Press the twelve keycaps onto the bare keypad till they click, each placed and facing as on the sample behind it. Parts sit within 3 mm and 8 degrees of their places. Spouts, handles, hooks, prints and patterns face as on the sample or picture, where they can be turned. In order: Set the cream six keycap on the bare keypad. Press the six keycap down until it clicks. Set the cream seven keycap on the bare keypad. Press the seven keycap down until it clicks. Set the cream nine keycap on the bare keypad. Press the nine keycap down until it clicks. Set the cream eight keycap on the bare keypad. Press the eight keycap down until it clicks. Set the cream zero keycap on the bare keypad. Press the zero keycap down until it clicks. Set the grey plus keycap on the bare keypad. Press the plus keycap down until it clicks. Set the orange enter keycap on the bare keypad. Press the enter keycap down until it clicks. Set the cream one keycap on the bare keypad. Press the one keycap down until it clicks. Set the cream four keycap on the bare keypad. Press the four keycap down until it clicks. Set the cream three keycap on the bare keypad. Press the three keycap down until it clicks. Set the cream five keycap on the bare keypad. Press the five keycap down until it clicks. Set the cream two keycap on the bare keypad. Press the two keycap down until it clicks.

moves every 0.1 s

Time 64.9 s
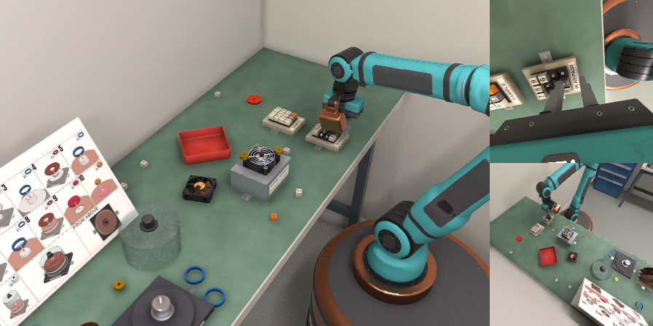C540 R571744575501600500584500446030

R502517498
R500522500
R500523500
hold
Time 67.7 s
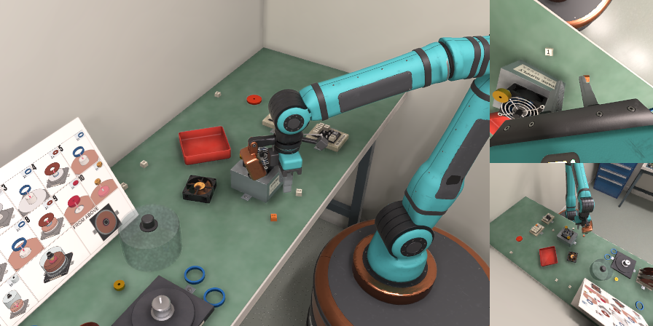C540 R524735503501600501518501402030

R481541471499517501500
R489538483499511501500
R495531491499506501500
R498522497
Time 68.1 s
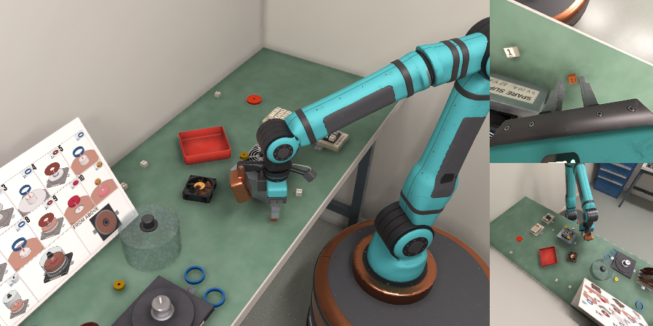C540 R518749495500600500502500400030

R501515499
R501508500
hold
hold
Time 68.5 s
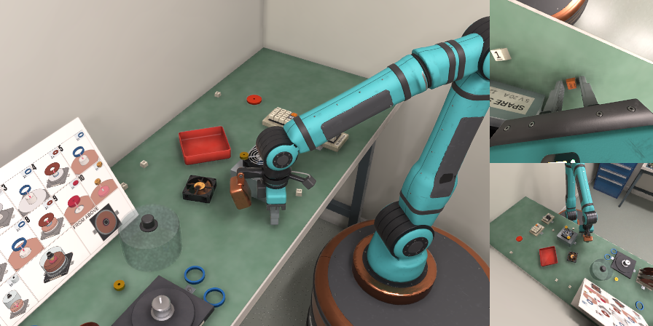C540 R518753495500600500502500400030

hold
R501499500500500500481
hold
hold
hold
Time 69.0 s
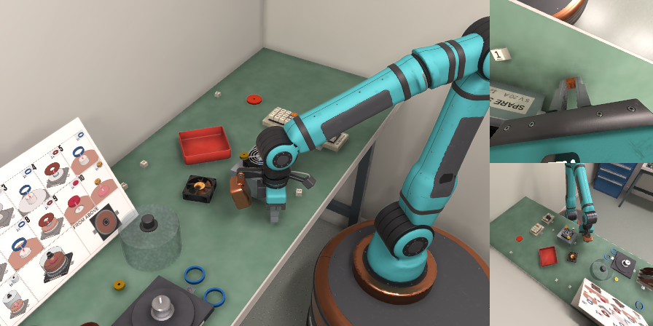C540 R518753495500600500502500400016

hold
hold
R501491500
R502480501500498500500
R505465507500493500500
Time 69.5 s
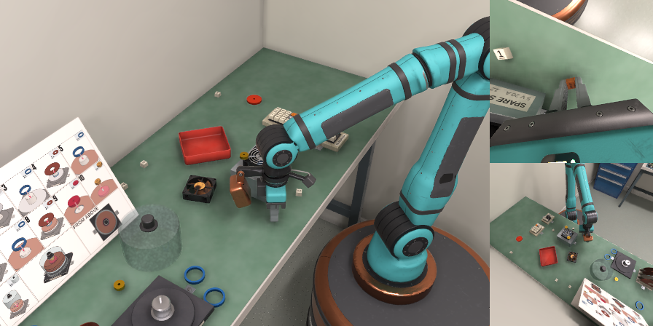C540 R518751495500600500502500400016

R511455515500487500500
R518452527500481500500
R525455537500479500500
R530465545501478500500
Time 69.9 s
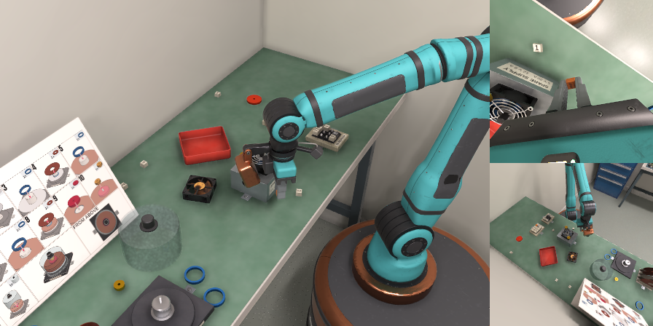C540 R523735503500600499522499402016

R533473550501478500500
R535482554501477500500
R536488556501477500500
R536494557501477500500
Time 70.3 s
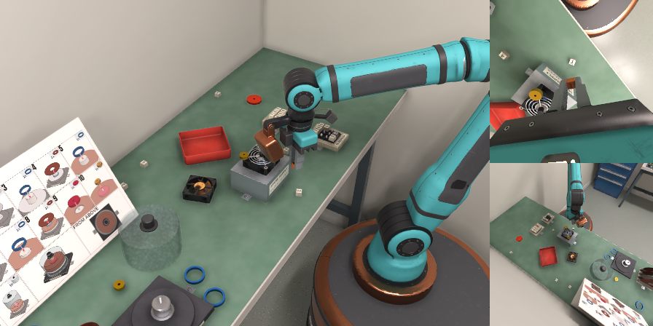C540 R534728521500600499547499412016

R536498556501478500500
R535501555501478499500
R534503553502479499500
R533506551502479499500
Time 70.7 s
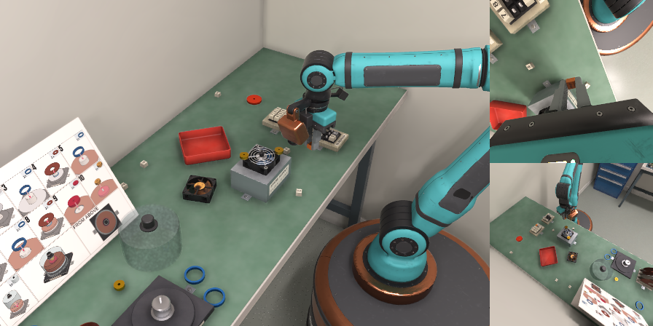C540 R546727541500600499569499428016

R532508550502480499500
R531510549501483499500
R530511549501488500500
R530514549501493500500
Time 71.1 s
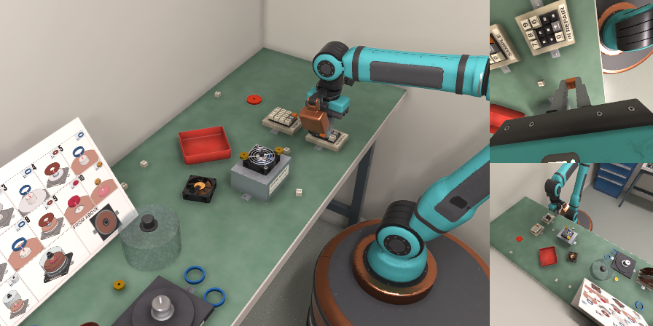C540 R557730558500600499583500444016

R531517550501496499500
R530519549
R527520544
R522521535
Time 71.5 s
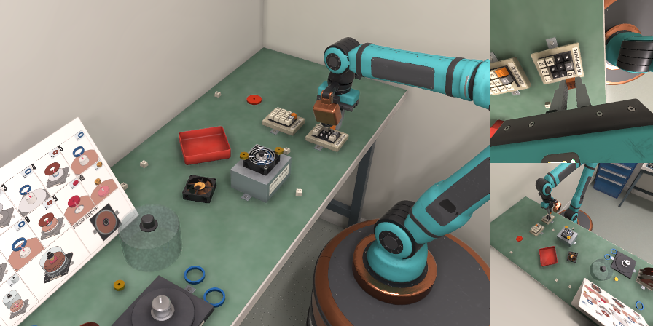C540 R567736575500600499585500447016

R515521524
R509520514
R504516506
R502513501
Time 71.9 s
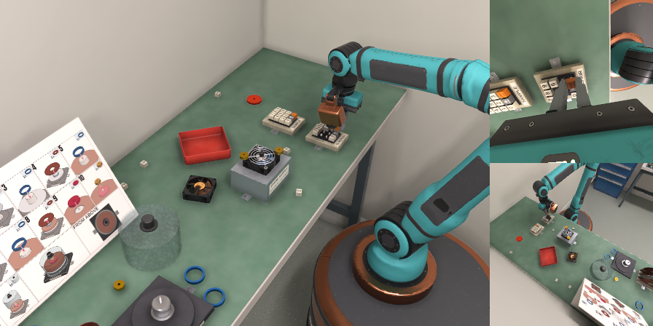C540 R570743581501600500585499447016

R500509500
R500507500
hold
hold
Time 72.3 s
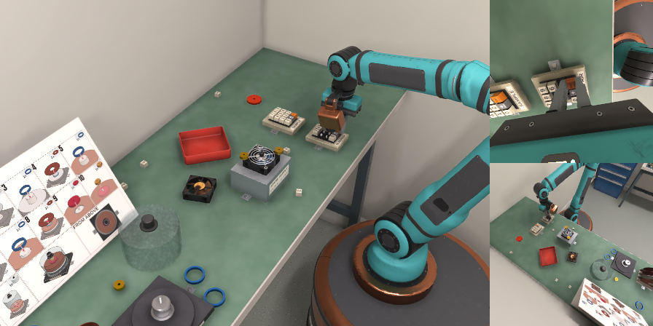C540 R570746581501600500585499447016

hold
R501500500500500500514
hold
hold
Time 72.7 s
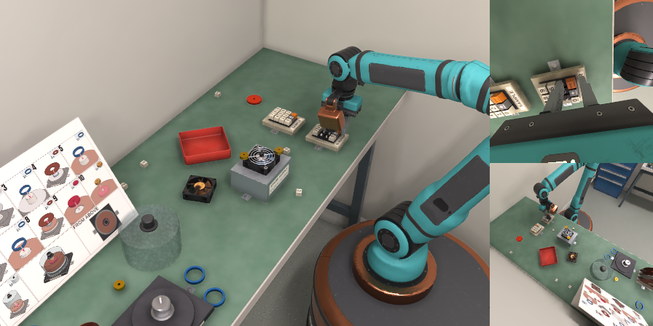C540 R571746581500600500585499447030

hold
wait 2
R500494499
R501490499
R508490494
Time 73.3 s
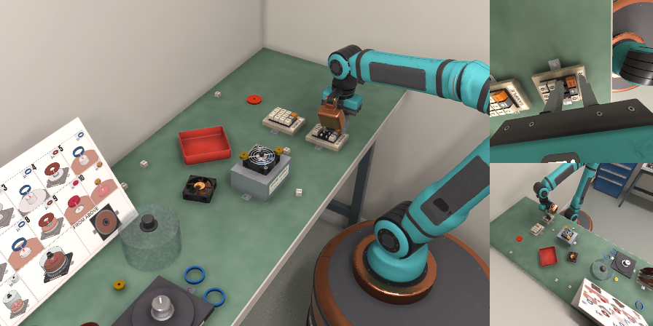C540 R571745581501600500585499447030

R514495490
R513502490
R508508495
R502517499
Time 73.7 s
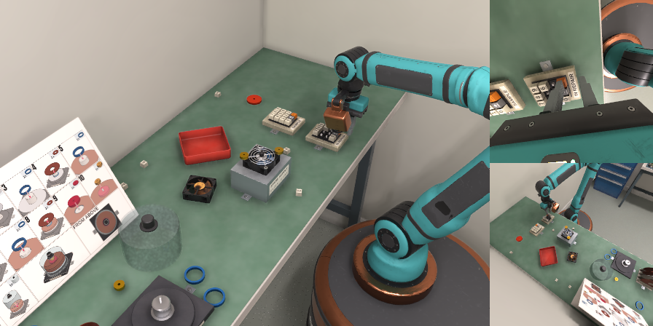C540 R574745578500600500585500447030

R501522500
R501523500500500500500
hold
hold
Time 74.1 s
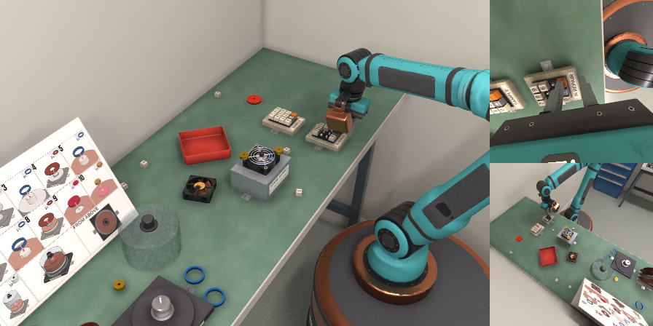C540 R574745578497600502585504447030

hold
R501508500
R500495499
R497488494498497496500
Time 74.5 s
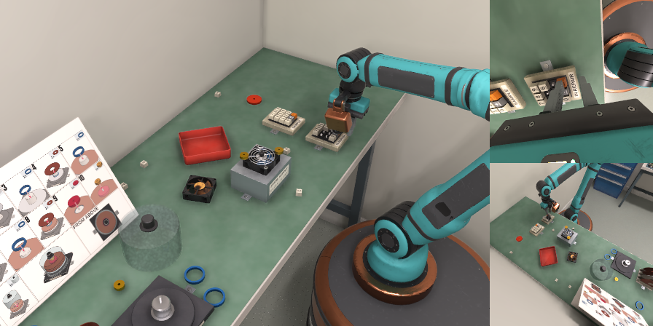C540 R574745578498600501585502447030

R492483487498491497500
R484483475499479498500
R478486465499467499500
R473489458499459499500
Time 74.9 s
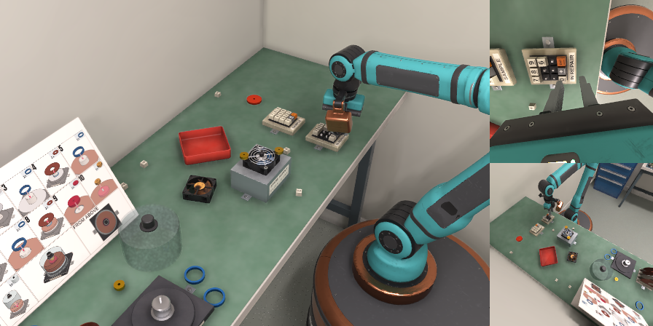C540 R569740569501600500596499471030

R472492456499456499500
R471495455499456499500
R471496455500455499500
R471498455500455499500
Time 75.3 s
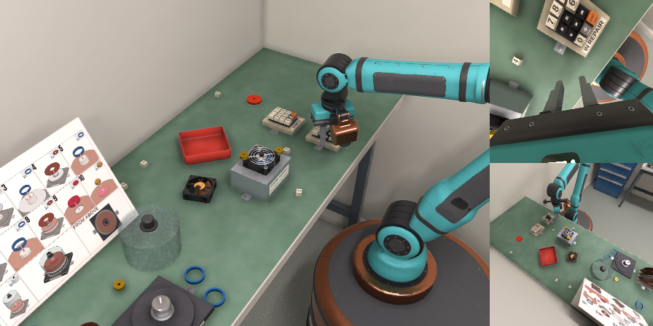C540 R559738554503600502597497524030

R471499455500455499500
R471502454499455499500
R470504453499453499500
R469507452499452500500
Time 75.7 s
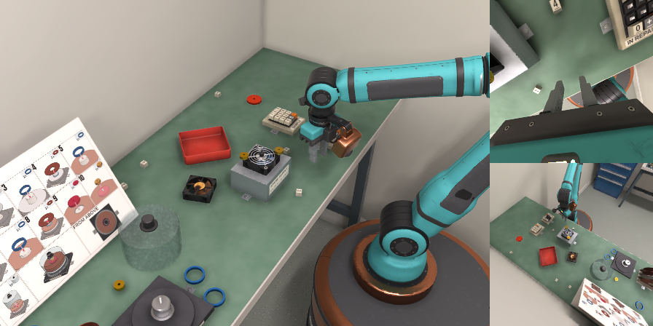C540 R549739538503600504570495571030

R469511452500451500500
R470516454500454500500
R474521459500460500500
R480524468500470500500
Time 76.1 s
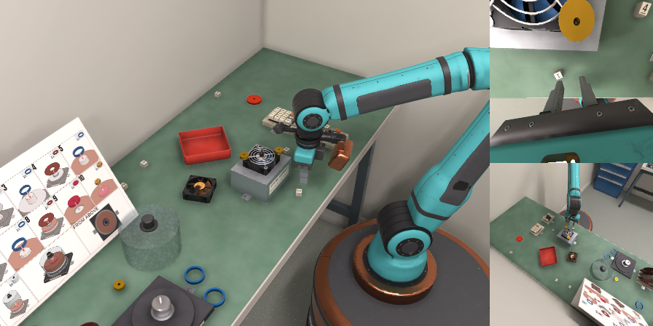C540 R539745523501600506524494597030

R488524480499482500500
R494522490
R498516496499497500500
R500511498500499501500
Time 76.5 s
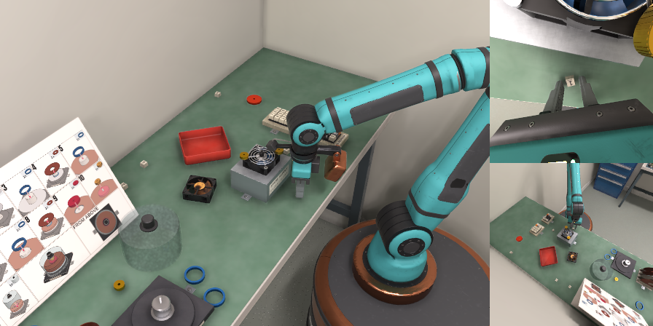C540 R537752519501600505513495599030

hold
hold
R500499500
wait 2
R500499499500500500481
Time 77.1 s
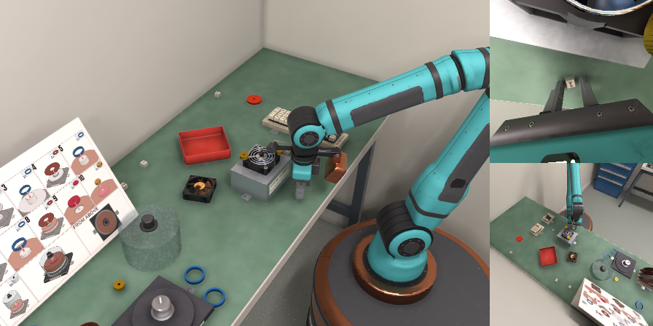C540 R537753519500600505513495599030

hold
hold
hold
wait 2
R501492501500504500500
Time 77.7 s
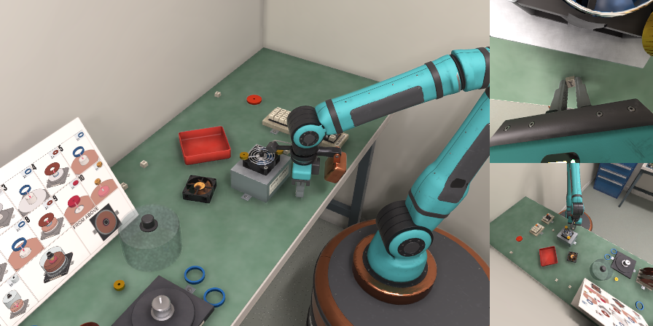C540 R537753519500600505513495599016

R502483502500510500500
R503476506500522500500
R506475510500534500500
R507476515500543500500
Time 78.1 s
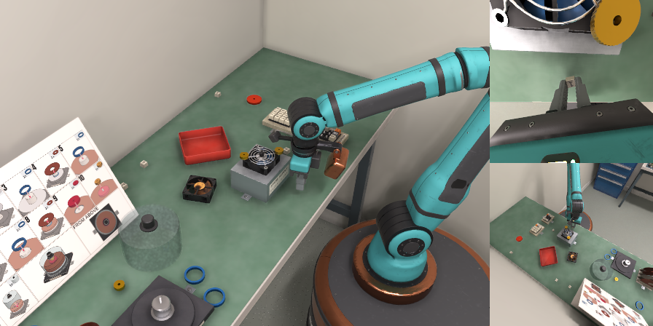C540 R538746521502600505534495594016

R509478519500547500500
R510482522500548500500
R511485524500548500500
R512488525500548500500
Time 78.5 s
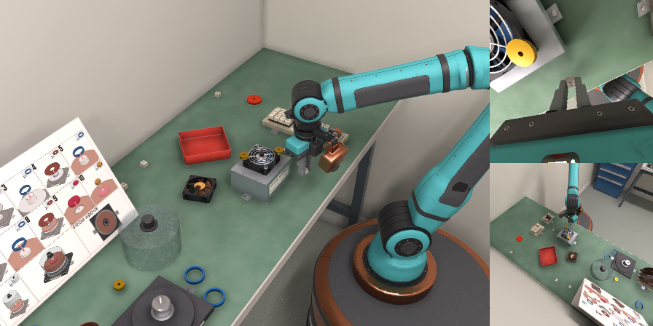C540 R541740528504600503580495560016

R512489525500548500500
R512491526501549500500
R512492527501549500500
R513494527501549500500
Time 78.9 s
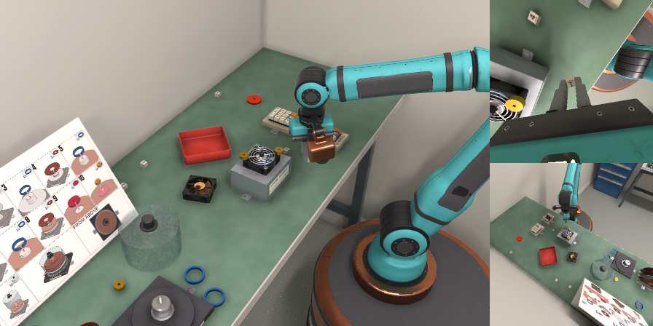C540 R545737537505600500600495505016

R513495527501548500500
R512496527501548500500
R512497527501548500500
R512498527501548500500
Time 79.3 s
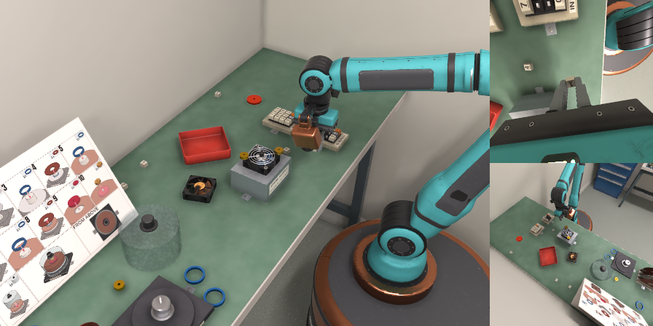C540 R549735547504600497586495449016

R513499528501548500500
R513500528501548500500
R513500528501549500500
R512501527501549500500
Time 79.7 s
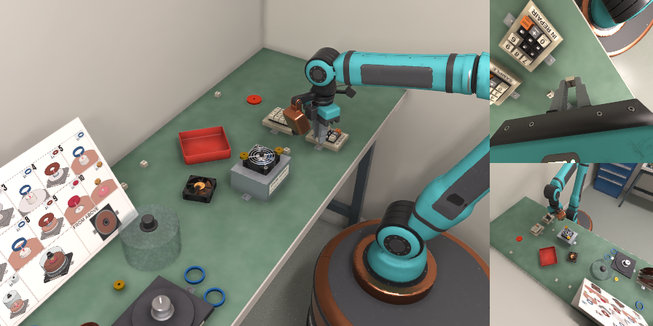C540 R553735557502600496543495410016

R512502527501548500500
R512504527501548500500
R512505527501547500500
R512506526501544500500
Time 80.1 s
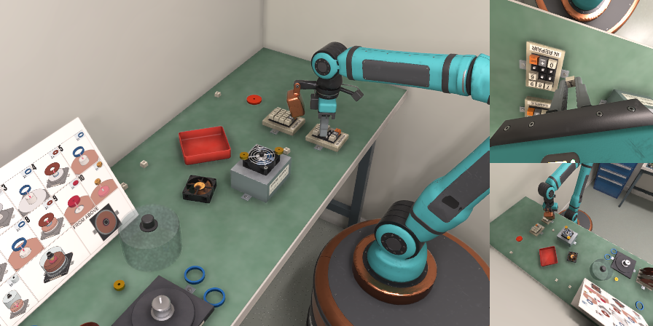C540 R557737567499600495485495401016

R511507524501538500500
R510510521501528499500
R508512517501518499500
R505512511
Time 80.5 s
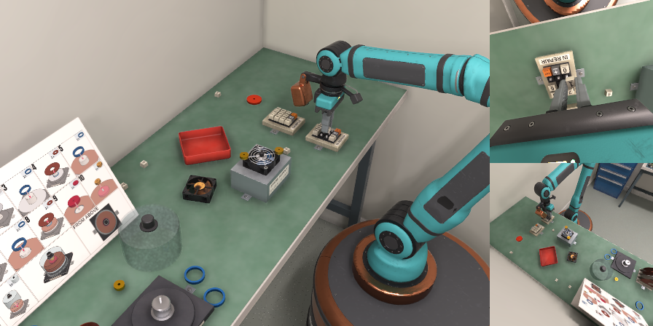C540 R560740575498600496449496414016

R503510506501503500500
R502506502
R501503500
hold
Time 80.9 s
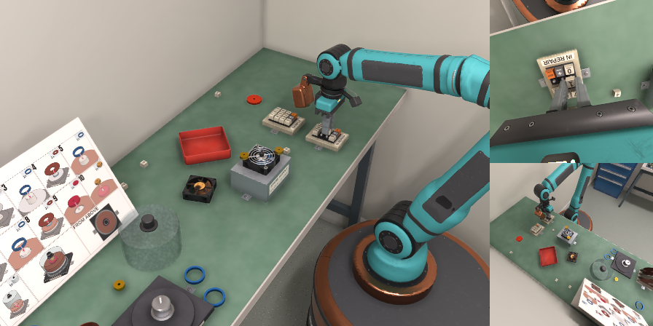C540 R561743576498600497447497415016

hold
hold
R500503500
R500507499
R501509499
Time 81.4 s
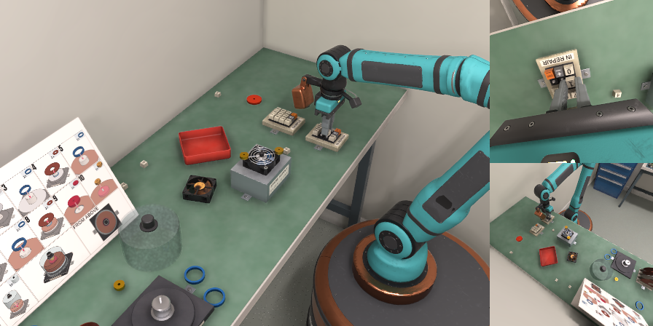C540 R561744576498600497447497415016

R501508499
hold
hold
hold
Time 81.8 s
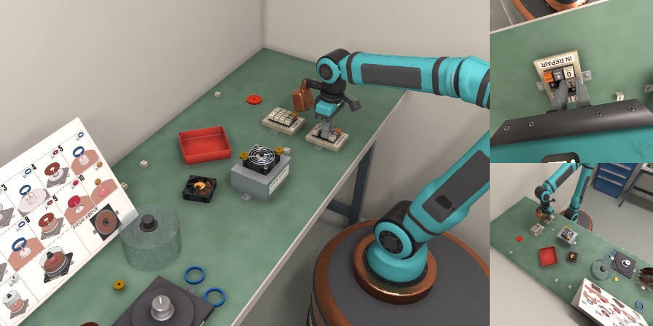C540 R561746576498600497447497415016

R500499500500500500514
hold
hold
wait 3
R501495500
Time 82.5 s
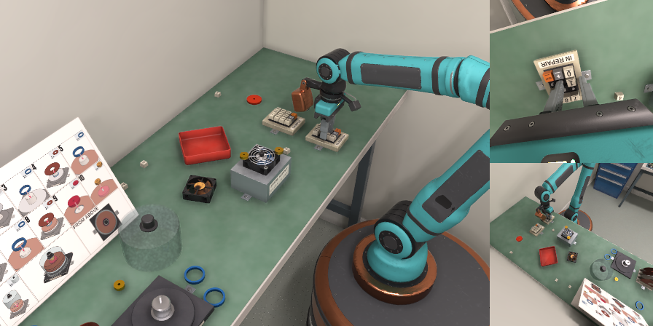C540 R561746576498600497447497415030

R500491498
R497491491502500499500
R494495484503500498500
R494503485
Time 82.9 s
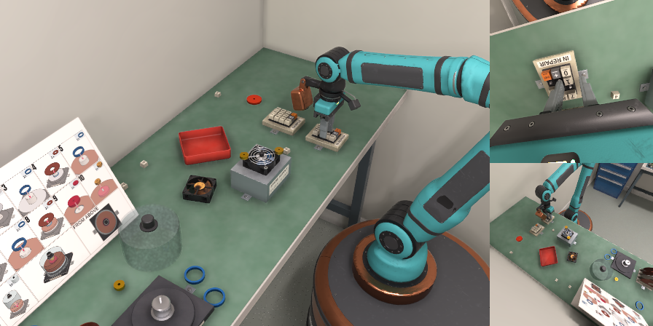C540 R560744574499600499447499415030

R497509491
R499517497
R500522499
R500523499
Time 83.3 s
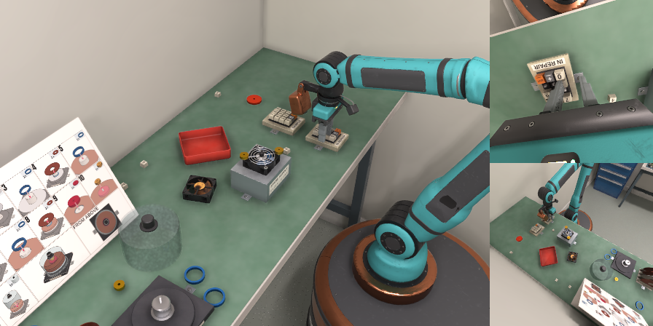C540 R559745572500600501447501415030

hold
hold
hold
R500508499
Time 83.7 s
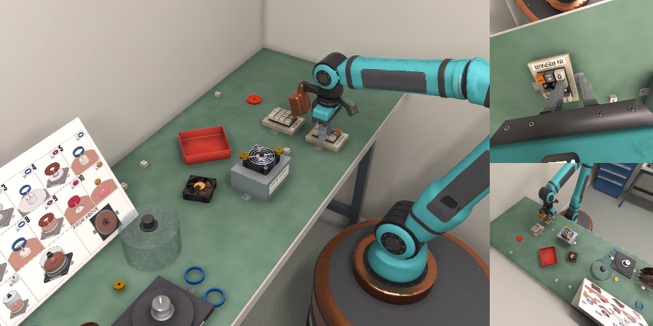C540 R559745572501600503447503415030

R499495499
R493492497
R483492495498502502500
R470495492499504501500
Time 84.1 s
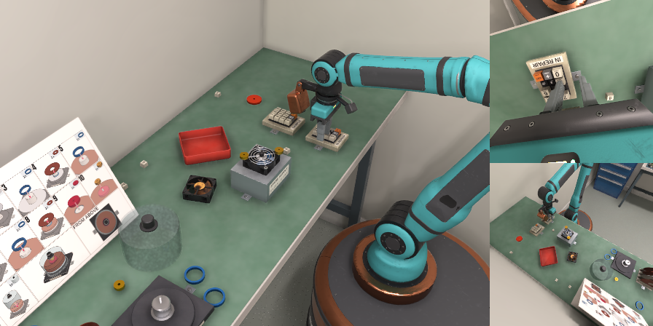C540 R557744571500600501446501416030

R458498490499505501500
R449502488499506500500
R446506487499506500500
R453512488500506500500
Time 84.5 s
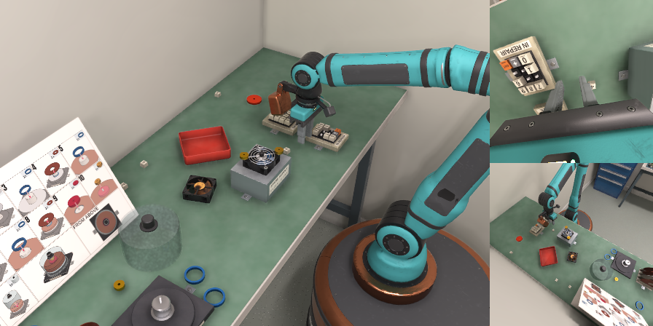C540 R541744567501600500441500419030

R463515490500505501500
R478517494
R489517496
R497514499
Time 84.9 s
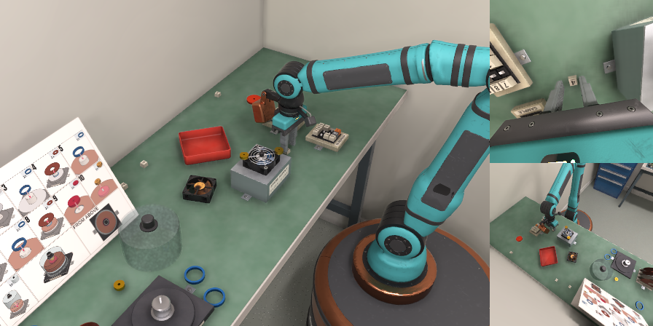C540 R531750565500600500437500422030

R500511499
hold
hold
hold
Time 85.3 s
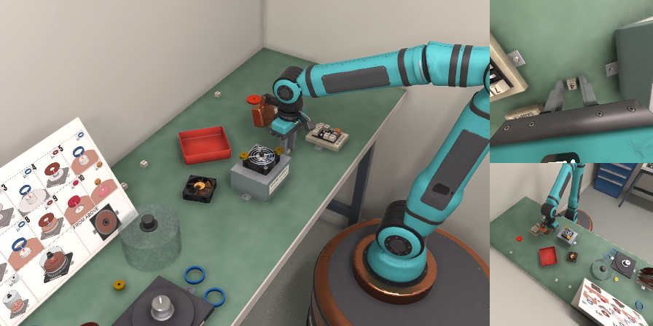C540 R531753565500600500437500422030

hold
R500499500500500500481
hold
hold
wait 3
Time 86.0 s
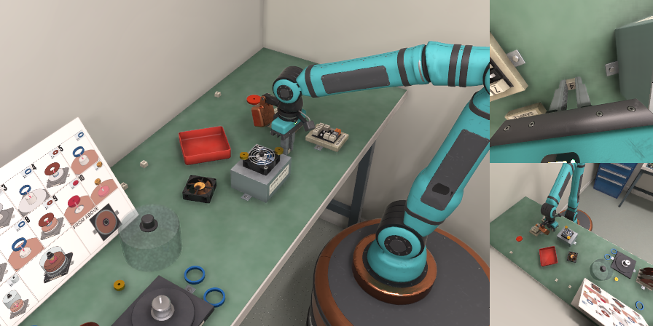C540 R531753565500600500437500422016

R502490500
R505480501500499500500
R517468507500497500500
R530464513500495500500
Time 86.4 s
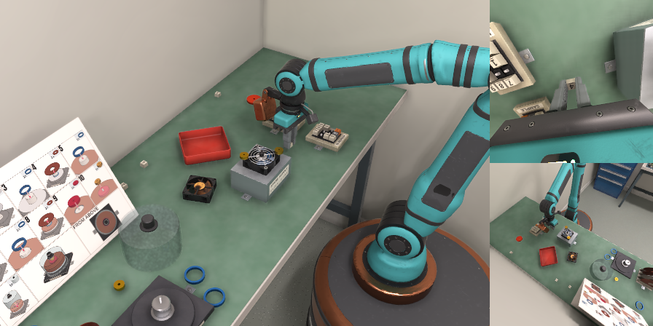C540 R533746566500600500439500421016

R545469520500494500500
R554479524500494500500
R554491525501495500500
R548500522501495499500
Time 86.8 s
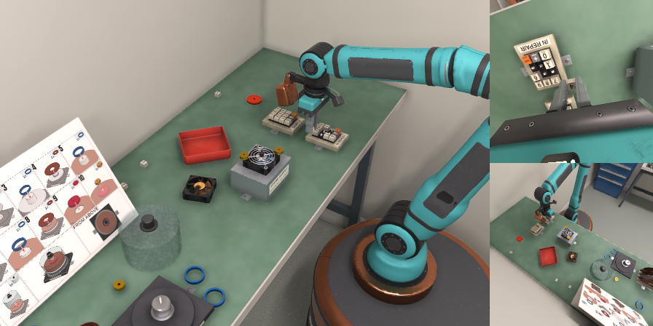C540 R551739574499600499444499417016

R534508516
R522513510
R511515505
R505514501
